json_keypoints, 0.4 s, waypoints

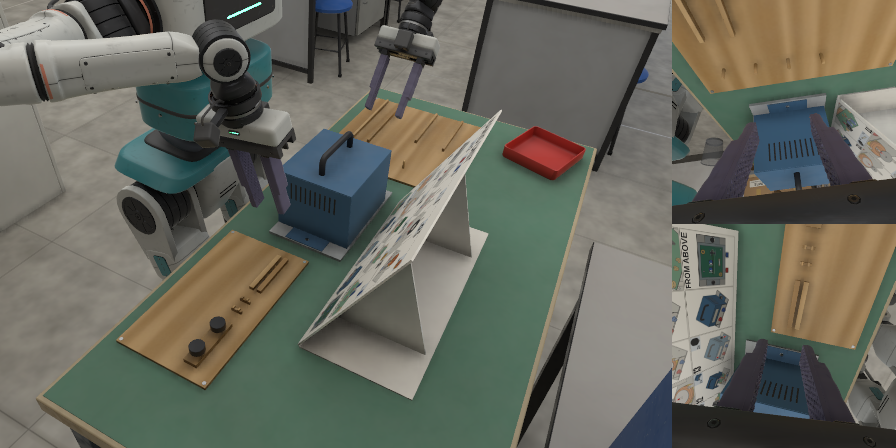R 372 -249 160, 12 19 -98, -99 -5 -13, 38. L 368 188 127, 2 -64 -76, 100 3 0, 60. Base. Camera 769 -787 686, -35 68 -65, 87 50 5
{"right": {"points": [358.2, -271.2, 276.8, 401.3, -247.3, 163.5, 343.6, -250.1, 156.0]}, "left": {"points": [365.6, 265.5, 219.1, 408.0, 189.4, 127.4, 328.0, 186.9, 127.3]}, "base": [0.0, 0.0, 0.000]}

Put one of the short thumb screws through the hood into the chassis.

{"right": {"points": [370.3, -364.0, 240.3, 404.5, -359.9, 121.7, 346.3, -362.3, 119.1]}, "left": {"points": [365.5, 265.5, 219.1, 407.9, 189.5, 127.2, 328.0, 187.0, 127.2]}, "base": [-0.1, 0.0, 0.000]}
